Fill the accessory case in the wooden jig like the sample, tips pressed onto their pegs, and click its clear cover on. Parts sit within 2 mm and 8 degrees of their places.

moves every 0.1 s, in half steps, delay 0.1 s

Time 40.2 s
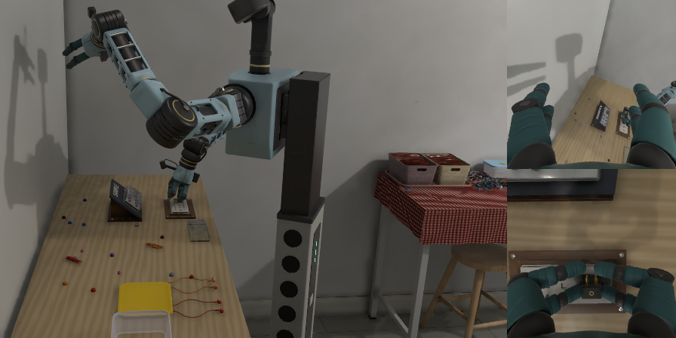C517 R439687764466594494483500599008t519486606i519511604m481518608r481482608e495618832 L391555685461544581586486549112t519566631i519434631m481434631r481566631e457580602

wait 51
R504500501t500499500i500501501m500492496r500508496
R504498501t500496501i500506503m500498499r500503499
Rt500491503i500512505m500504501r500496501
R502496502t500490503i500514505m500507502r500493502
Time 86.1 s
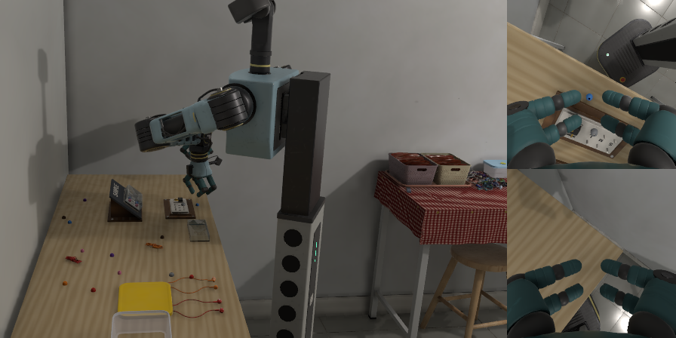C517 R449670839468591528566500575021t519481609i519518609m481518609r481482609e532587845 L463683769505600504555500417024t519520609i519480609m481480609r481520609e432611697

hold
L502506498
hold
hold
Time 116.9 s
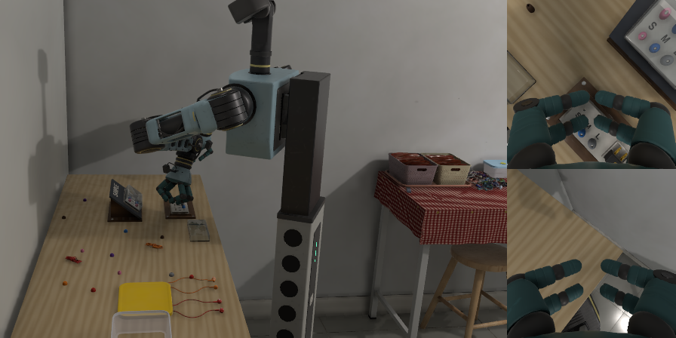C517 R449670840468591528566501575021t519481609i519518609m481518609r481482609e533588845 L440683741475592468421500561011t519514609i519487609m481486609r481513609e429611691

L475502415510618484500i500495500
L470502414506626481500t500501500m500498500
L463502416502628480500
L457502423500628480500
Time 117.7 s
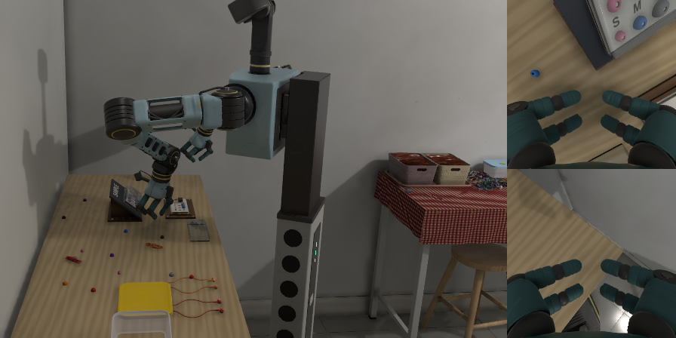C517 R449670839468591528566500575021t519481609i519518609m481518609r481482609e533587845 L427684717483598509549501587024t519520609i519480609m481480609r481520609e419590651

L428504454486628487500e515496448
L429506460486622491500e507494477
L434508465485610495500
L452508477488584497500
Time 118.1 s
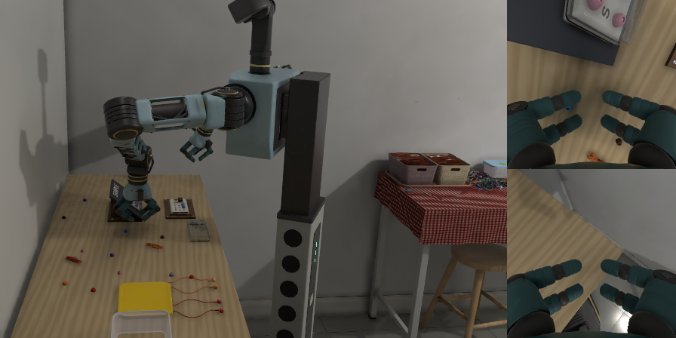C517 R449670839468591528566500575021t519481609i519518609m481518609r481482609e533587845 L416685709497600508594500533024t519520609i519480609m481480609r481520609e421588641

L470506485492554498500
L488504491496528499500
hold
hold
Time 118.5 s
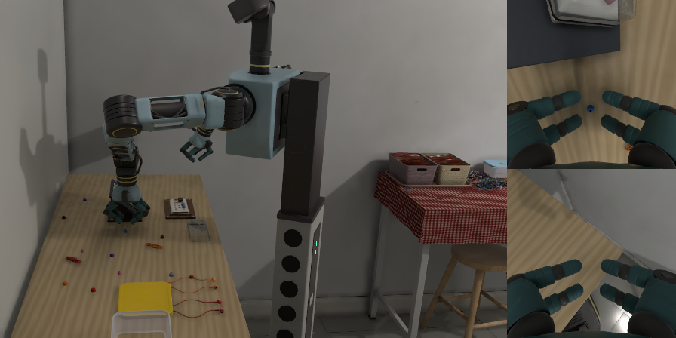C517 R449670839468591528566500575021t519481609i519518609m481518609r481482609e533587845 L411686706500600504600500502024t519520609i519480609m481480609r481520609e421587642

L500500498
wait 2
L502510500
L502520500
L502530500
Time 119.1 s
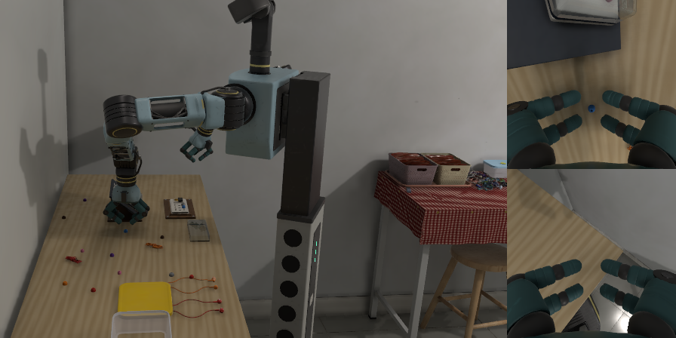C517 R449670839468591528566500575021t519481609i519518609m481518609r481482609e533587845 L410686706500600504600500501024t519520609i519480609m481480609r481520609e421587642

L502532498
L502526498
L502518498e501520504
L500508498500500502500
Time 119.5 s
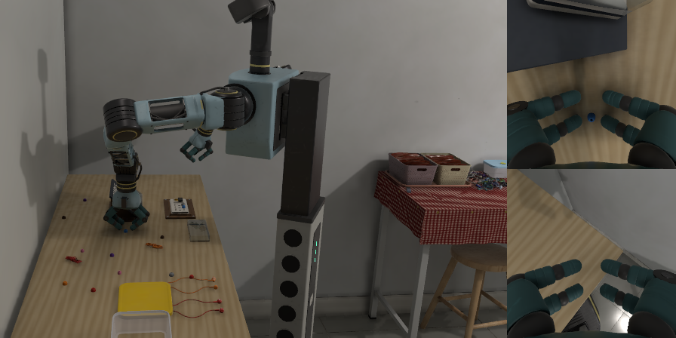C517 R449670839468591528566500575021t519481609i519518609m481518609r481482609e533587845 L411692706500600504600500501024t519520609i519480609m481480609r481520609e420590644

L500504498
hold
hold
L501498496
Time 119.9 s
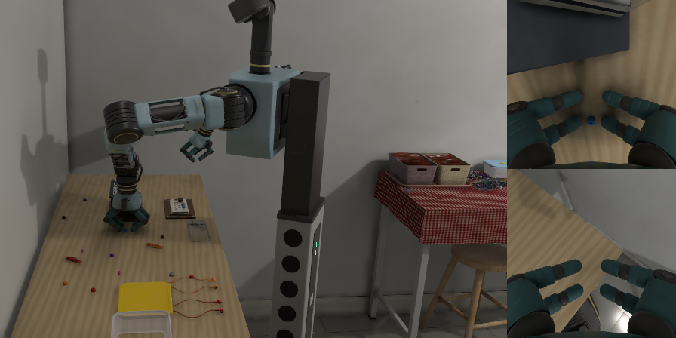C517 R449670839468591528566500575021t519481609i519518609m481518609r481482609e533587845 L410693707500600503600500501024t519520609i519480609m481480609r481520609e421591644

L501494496
Lm500499501
hold
hold
hold
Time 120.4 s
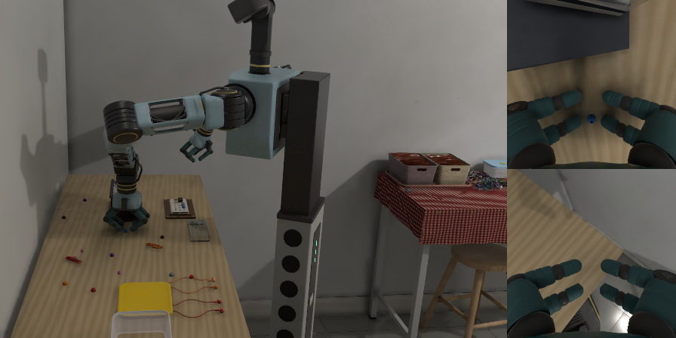C517 R449670839468591528566500575021t519481609i519518609m481518609r481482609e533587845 L410692706500600503600500501024t519520609i519480609m481480609r481520609e421591644

Lt500495500i500505500m500505500r500495500
hold
Lt500495500i500505500m500506500r500495500
Lt500495500i500505500m500505500r500495500
Lt500495500i500505500m500505500r500495500
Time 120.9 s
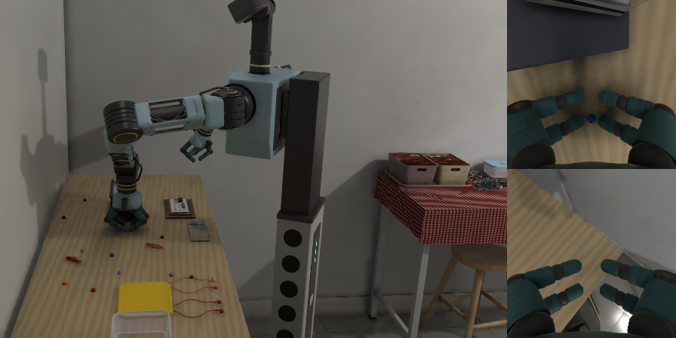C517 R449670839468591528566500575021t519481609i519518609m481518609r481482609e533587845 L410692706500600503600500501015t519515609i519484609m481484609r481516609e421591644

Lt500495500i500505500m500505500r500495500
Lt500495500i500505500m500505500r500495500
Lt500495500i500505500m500505500r500495500
Lt500495500i500505500m500505500r500495500
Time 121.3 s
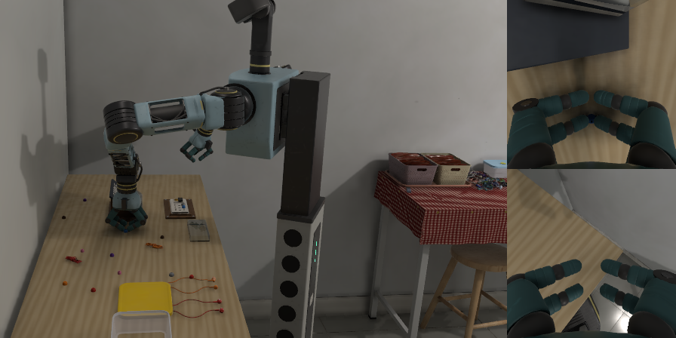C517 R449670839468591528566500575021t519481609i519518609m481518609r481482609e533587845 L410692706500600503600500501003t519509609i519490609m481490610r481510609e421591644

Lt500500499i500501500m500501499r500499500
Lt500499498i500502498m500503497r500497497
Lt500500498i500501498r500498497
Lt500498499i500502498m500504497r500497497
Lt500499499i500501499m500503498r500498498
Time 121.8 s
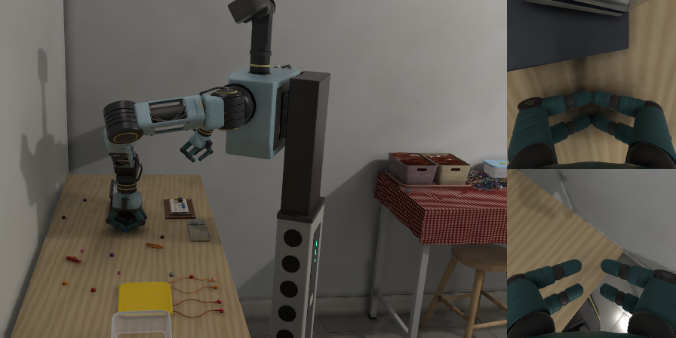C517 R449670839468591528566500575021t519481609i519518609m481518609r481482609e533587845 L410692706500600503600500501000t519507608i519493608m481491609r481509609e421591644

hold
Lm500502498
hold
hold
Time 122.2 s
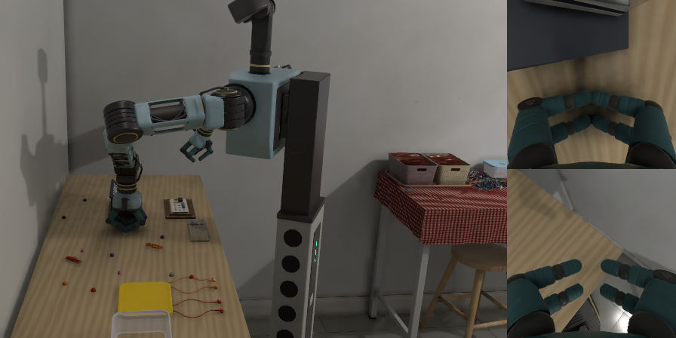C517 R449670839468591528566500575021t519481609i519518609m481518609r481482609e533587845 L410692706500600503600500501000t519506608i519493608m481491609r481509609e421591644

Lt500501500i500499500m500501499r500499499
Lt500505501i500495501m500497500r500503500
Lt500510501i500491501m500492500r500507500
Lt500510501i500490501m500491501r500509501
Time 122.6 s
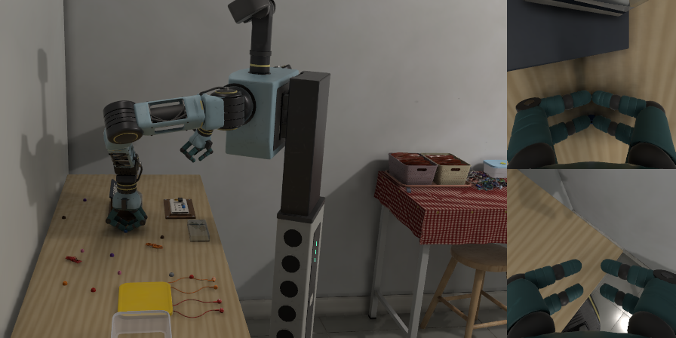C517 R449670839468591528566500575021t519481609i519518609m481518609r481482609e533587845 L410692706500600503600500501003t519509609i519491609m481490609r481510609e421591644

Lm500493500
Lr500504500
hold
hold
hold
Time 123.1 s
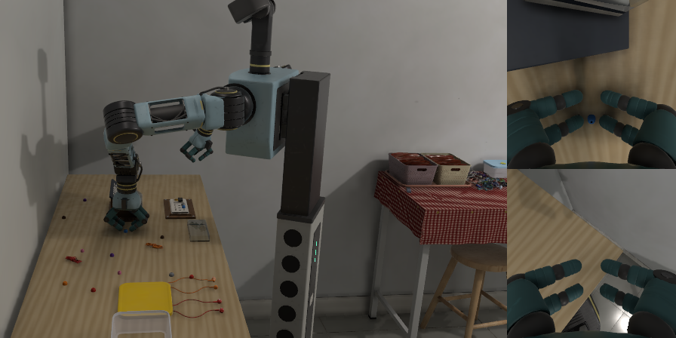C517 R449670839468591528566500575021t519481609i519518609m481518609r481482609e533587845 L410692706500600503600500501020t519518609i519482609m481482609r481518609e421591644

hold
Lt500495500i500505500m500505500r500495500
hold
Lt500495500i500505500m500505500r500495500
Lt500495500i500505500m500505500r500495500
Lt500495500i500505500m500505500r500495500
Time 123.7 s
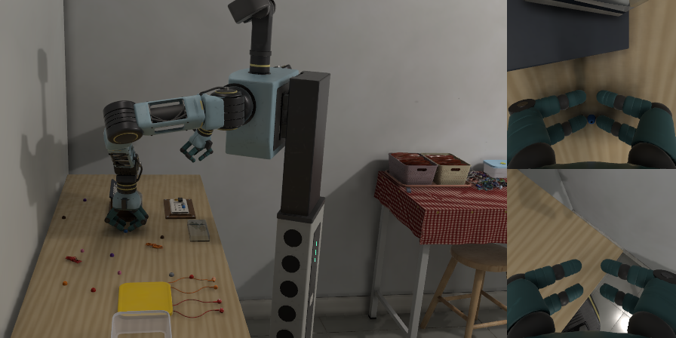C517 R449670839468591528566500575021t519481609i519518609m481518609r481482609e533587845 L410692706500600503600500501010t519513609i519487609m481487609r481513609e421591644

Lt500495500i500505500m500505500r500495500
Lt500495500i500505500m500505500r500495500
Lt500495500i500505500m500503500r500497500
Lt500499499i500501499m500501499r500498499
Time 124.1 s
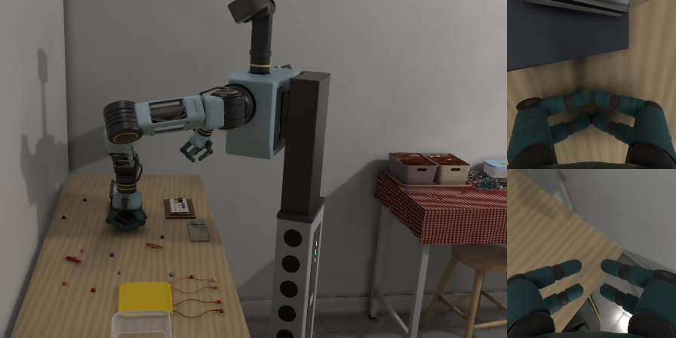C517 R449670839468591528566500575021t519481609i519518609m481518609r481482609e533587845 L410692706500600503600500501000t519507610i519492610m481491610r481509610e421591644

Lt500499498i500503497m500504497r500496497
Lt500500498i500501497m500502497r500498497
Lt500500499i500501498m500502498r500498498
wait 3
L500498498t500502500i500498500m500499499r500501499
Lt500507501i500494501m500495500r500505500
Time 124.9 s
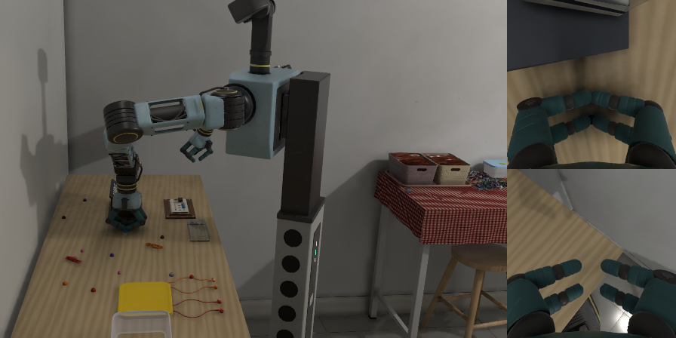C517 R449670839468591528566500575021t519481609i519518609m481518609r481482609e533587845 L410692706500600503600500501000t519507608i519493608m481491609r481509609e421591644

Lt500510501i500491501m500492501r500508501
Li500492501m500493501r500507501
hold
hold
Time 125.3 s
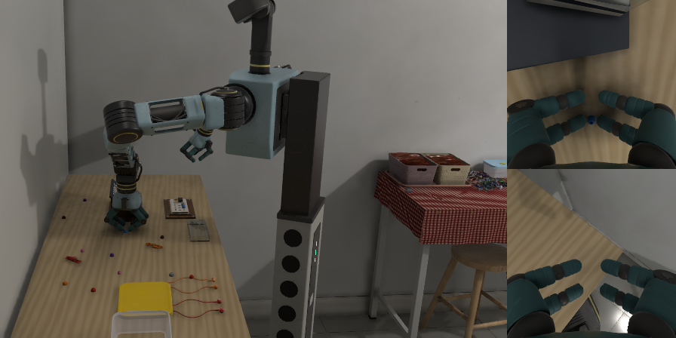C517 R449670839468591528566500575021t519481609i519518609m481518609r481482609e533587845 L410692706500600503600500501016t519516609i519485609m481484609r481516609e421591644

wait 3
L503498497
L501498494
hold
hold
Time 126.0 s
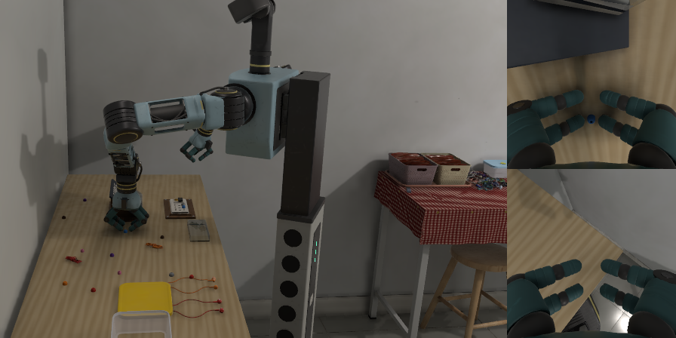C517 R449670839468591528566500575021t519481609i519518609m481518609r481482609e533587845 L410692706500600503600500501018t519517609i519483609m481483609r481517609e421591643

hold
L502500498
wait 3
Lt500495500i500505500m500505500r500495500
hold
Lt500495500i500505500m500505500r500495500
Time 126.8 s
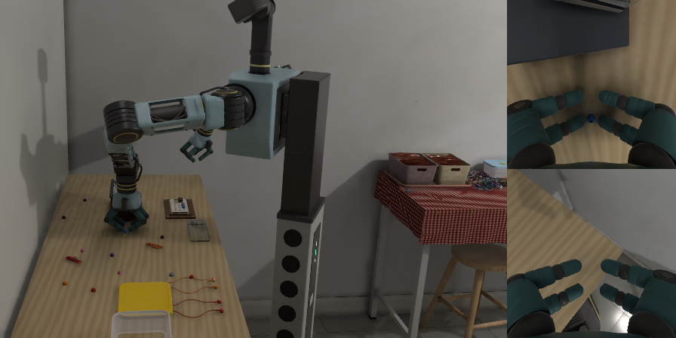C517 R449670839468591528566500575021t519481609i519518609m481518609r481482609e533587845 L410692706500600503600500501014t519515609i519485609m481485609r481515609e421591643

Lt500495500i500505500m500505500r500495500
Lt500495500i500505500m500505500r500495500
Lt500495500i500505500m500505500r500495500
Lt500495500i500505500m500505500r500495500
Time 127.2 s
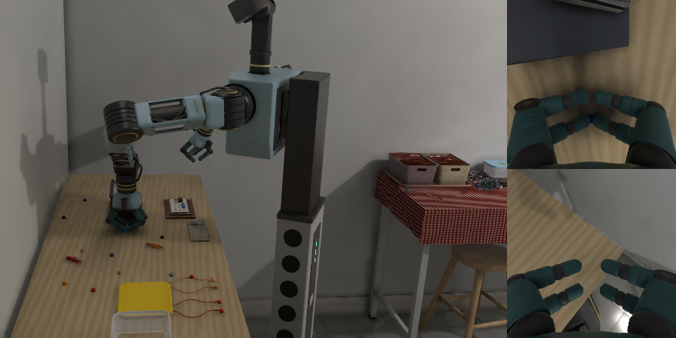C517 R449670839468591528566500575021t519481609i519518609m481518609r481482609e533587845 L410692706500600503600500501002t519508609i519491609m481491609r481509610e421591643

Lt500499499i500501499m500502499r500498499
Lt500499498i500502497m500504496r500496496
Lt500500498i500501498m500503497r500497497
Li500502498m500504497r500496497
Li500501499m500502498r500497498
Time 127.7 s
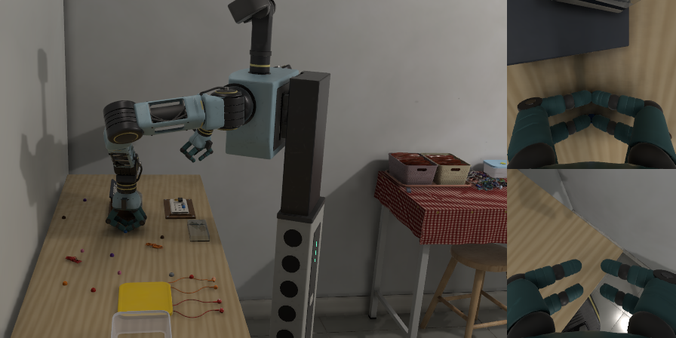C517 R449670839468591528566500575021t519481609i519518609m481518609r481482609e533587845 L410692706500600503600500501000t519507608i519493608m481491610r481509610e421591643

hold
hold
L500496498
L502492498500498500500
L506486499
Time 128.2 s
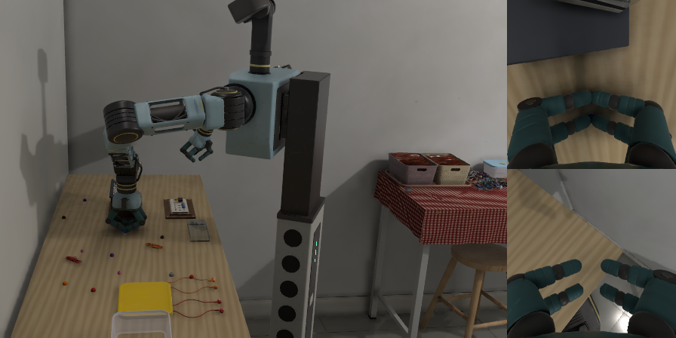C517 R449670839468591528566500575021t519481609i519518609m481518609r481482609e533587845 L410692706500600503600500501000t519507608i519493608m481491609r481508610e421591643

L516482503502494498500
L529476508506488499500
L546474516510482500500
L560472525514474501500
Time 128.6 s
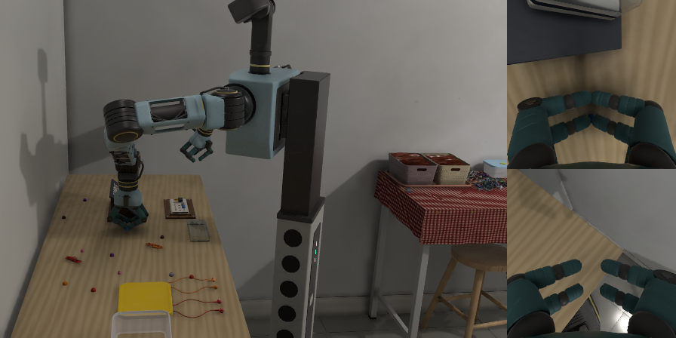C517 R449670839468591528566500575021t519481609i519518609m481518609r481482609e533587845 L412689706500600505600500504000t519507608i519493608m481491609r481508610e421590642

L569472533516470501500
L571474540516468501500
L570476546516468503500
L566480553516466503500
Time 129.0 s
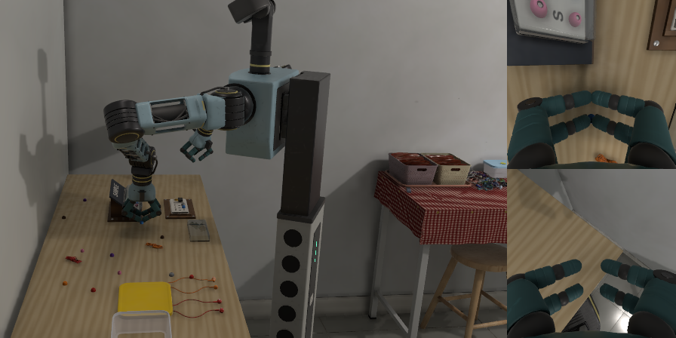C517 R449670839468591528566500575021t519481609i519518609m481518609r481482609e533587845 L422684712497599512598500520000t519507608i519493608m481491609r481508610e422590640

L563486559515466505500
L555490565517466506500
L549494568517466506500
L542496572517466508500
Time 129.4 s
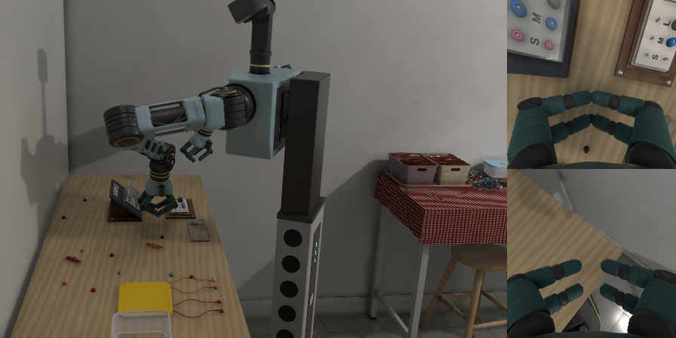C517 R449670839468591528566500575021t519481609i519518609m481518609r481482609e533587845 L433682722491598520592501539000t519507608i519493608m481491609r481508610e421594645

L534496577517466508500m500503498
L528498580514466509500t500499500m500502499e498540575
L519496582514468509500
L513498581514468511500
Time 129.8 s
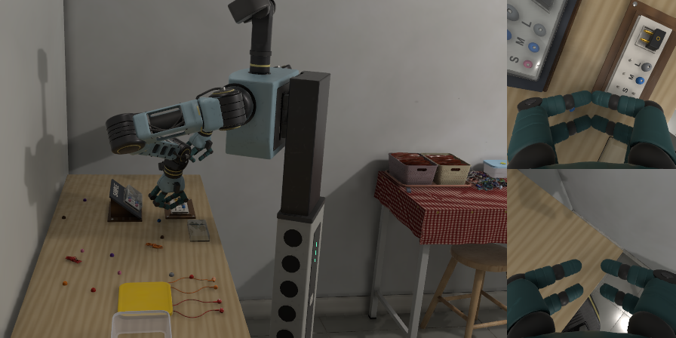C517 R449670839468591528566500575021t519481609i519518609m481518609r481482609e533587845 L438681735482595525583500556000t519507608i519493608m481493608r481507608e420602655

L508500575514470511500i500502499
L504504566512474509500
L500508549509480508500
L498508530505488505500
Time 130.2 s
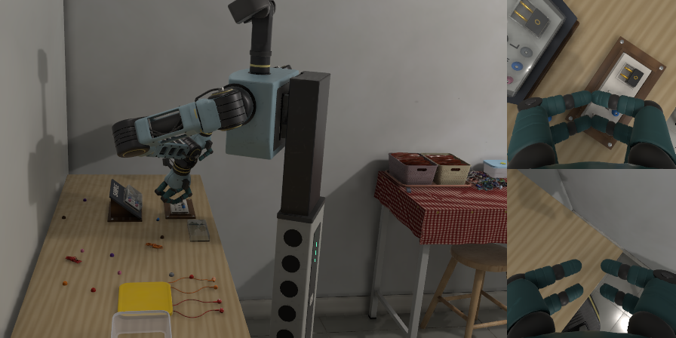C517 R449670839468591528566500575021t519481609i519518609m481518609r481482609e533588845 L439681748473592528572500570000t519506609i519493608m481493608r481507608e421608668

L499506514503494503500
hold
hold
hold
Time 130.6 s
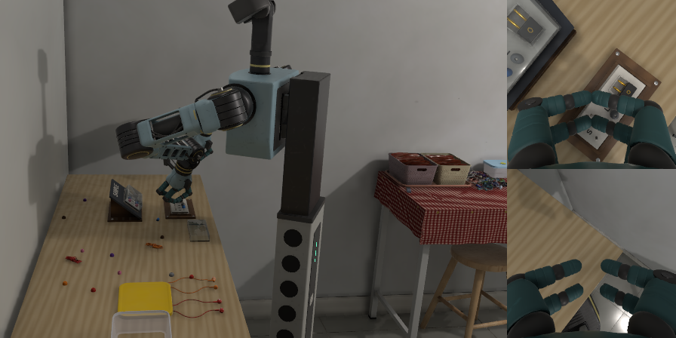C517 R449670839468591528566500575021t519481609i519518609m481518609r481482609e533588845 L439682753469591528567500574000t519506609i519493608m481493608r481507608e423610672

L498500489500496500500
L493500476500492500500
L480502442500484500500
L469504409500476500500
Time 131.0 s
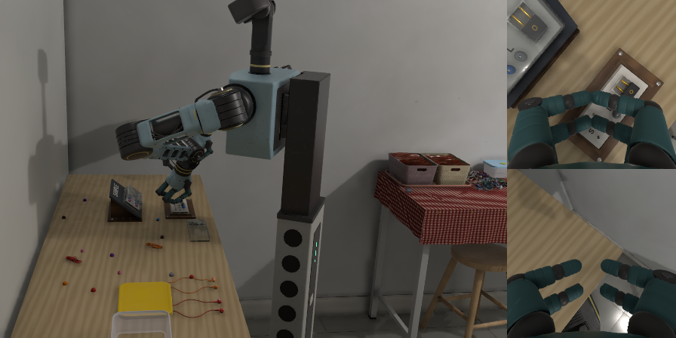C517 R449670839468591528566500575021t519481609i519518609m481518609r481482609e533588845 L438682751468591528566500575000t519506609i519493608m481493608r481507608e423610671

L459508387500470502500
L458510382500468502500
L467512407500474502500
L479510438500482500500
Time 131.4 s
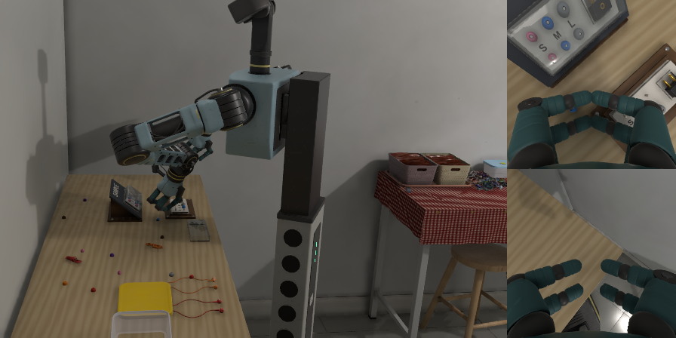C517 R449670839468591528566500575021t519481609i519518609m481518609r481482609e533588845 L432684733464590522553500585000t519506609i519493608m481493608r481507608e422609657

L490508469
hold
hold
hold
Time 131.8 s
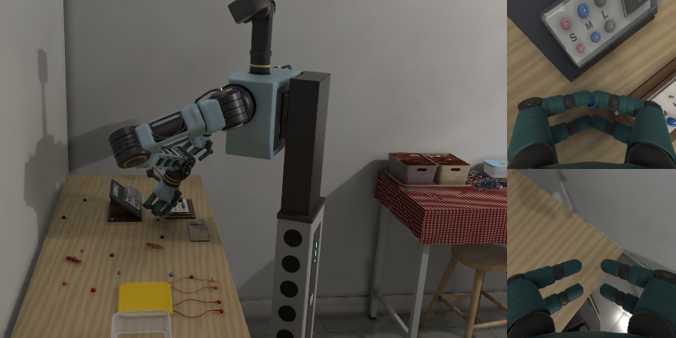C517 R449670839468591528566500575021t519481609i519518609m481518609r481482609e533588845 L430685728463591520548500588000t519506609i519493608m481493608r481507608e424609650

hold
L500500498500486500500
L498504498500474500500
L498506500500464500500
L500508500500460500500e504520529
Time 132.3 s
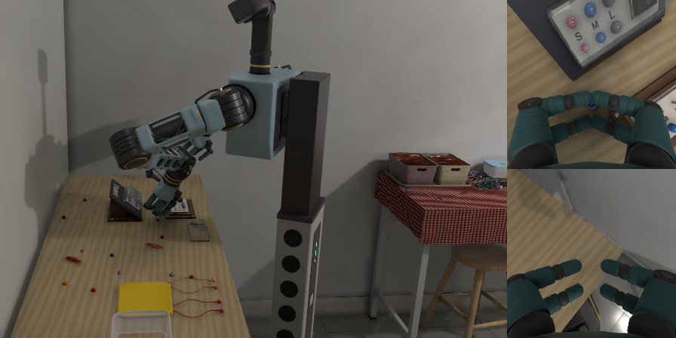C517 R449670839468591528566500575021t519481609i519518609m481518609r481482609e533588845 L429685727461591517540500592000t519506609i519493608m481493608r481507608e424610651

L500508500500460500500
L500508498500462502500
L498508498500472502500
L498508498
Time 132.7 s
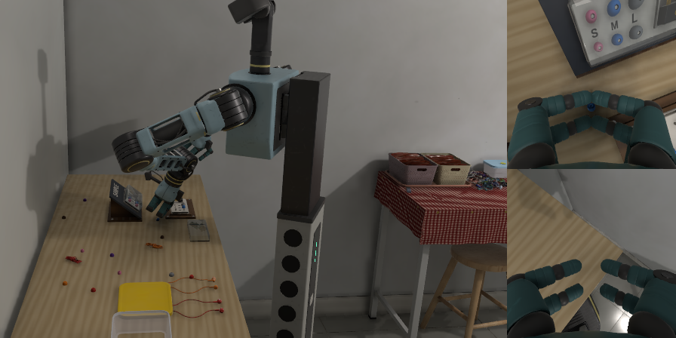C517 R449670839468591528566500575021t519481609i519518609m481518609r481482609e533588845 L429687728458591508518500598000t519506609i519493608m481493608r481507608e424613655

L496506499
L492504498
L490500500
L490498498
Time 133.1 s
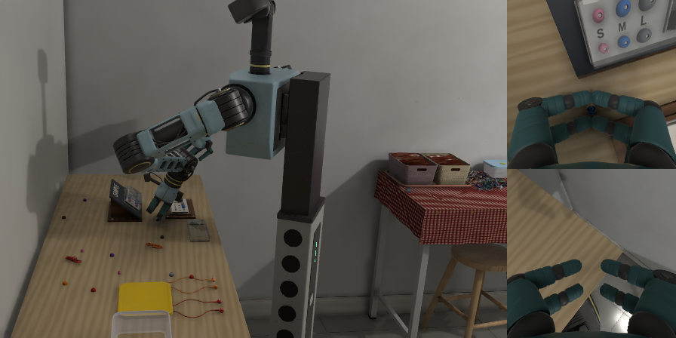C517 R449670839468591528566500575021t519481609i519518609m481518609r481482609e533588845 L428688728458590506514500599000t519506609i519493608m481493608r481507608e425615657

L490498500
L490500500
L490500500
L490500500
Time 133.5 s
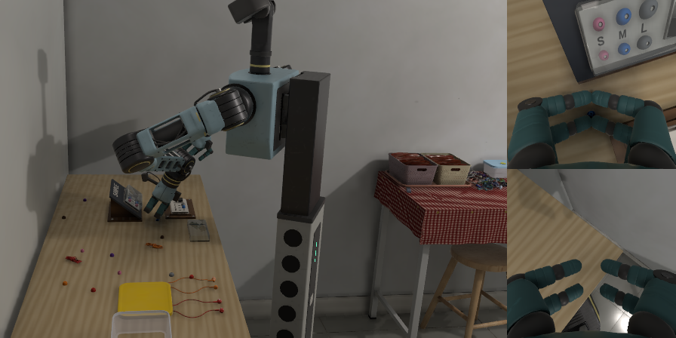C517 R449670839468591528566500575021t519481609i519518609m481518609r481482609e533588845 L426688728458590506514501599000t519506609i519493608m481493608r481507608e425614656

L490498498
L490500500
L488500499
L488500499
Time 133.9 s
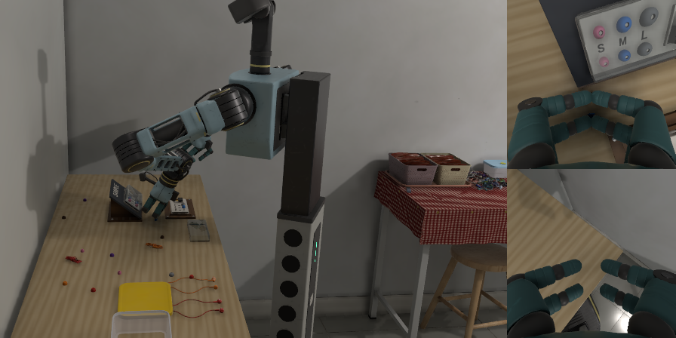C517 R449670839468591528566500575021t519481609i519518609m481518609r481482609e533588845 L424688728458591506514500599000t519506609i519493608m481493608r481507608e425614656

L492494498
L498490498
L507486495
L513484495
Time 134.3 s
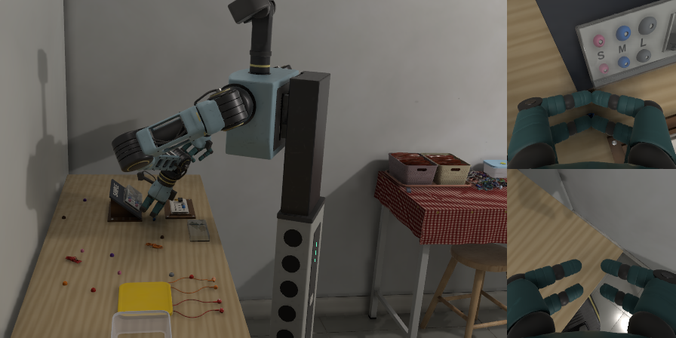C517 R449670839468591528566500575021t519481609i519518609m481518609r481482609e533588845 L423687728458590506514500599000t519506609i519493608m481493608r481507608e424613656

L519482496
L519482496
hold
hold
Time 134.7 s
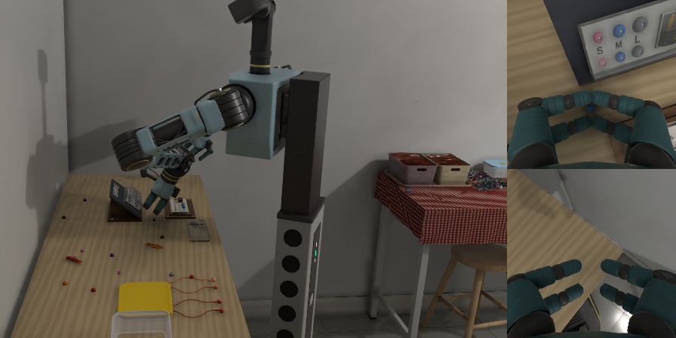C517 R449670839468591528566500575021t519481609i519518609m481518609r481482609e533588845 L426684728458590506514500599000t519506609i519493608m481493608r481507608e424613656

L502498498
L502498498
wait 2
L498500498502494509500t500500499i500500499m500501500r500500499
L495500495503488523500t500505500i500495500m500495500r500505500
L491502492504474550500t500511501i500490501m500490501r500510501e501508564
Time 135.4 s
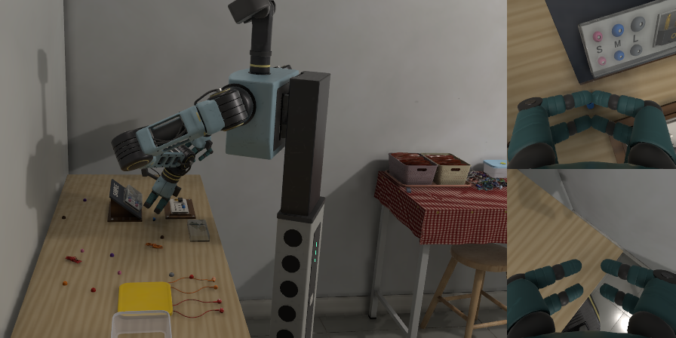C517 R449670839468591528566500575021t519481609i519518609m481518609r481482609e533588845 L426684728457590506514500599000t519507608i519493608m481493608r481507608e424613656

L488502491503464570500t500512501i500489501m500488501r500511501e501502611
L487500493503466570500e504496622
L490498498502474556500r500505500e510498603
L494498499501484533500t500501500e511500564
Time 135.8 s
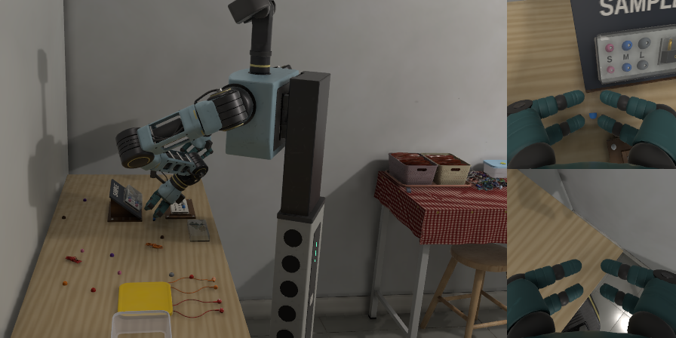C517 R449670839468591528566500575021t519481609i519518609m481518609r481482609e533588845 L424684726431572497497501600019t519518609i519483609m481483609r481517609e424614669

hold
hold
hold
hold
